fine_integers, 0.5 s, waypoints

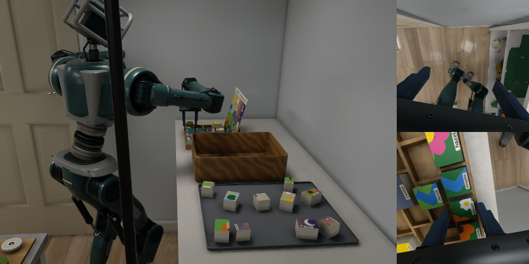R 493 -119 71, 0 0 -100, -63 78 0, 50. L 379 263 191, 0 0 -100, 42 -91 0, 110. Base. Camera -786 -1079 630, 76 54 -35, 58 -81 1
49270,-11853,7117,-10423,29601,61,4984,37901,26274,19069,30644,6764,-81,11000,0,0,0

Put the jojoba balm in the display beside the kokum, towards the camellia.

41296,-26721,14347,-2642,31267,40,6784,37883,26266,19078,30645,6764,-76,11000,-15,-16,-2
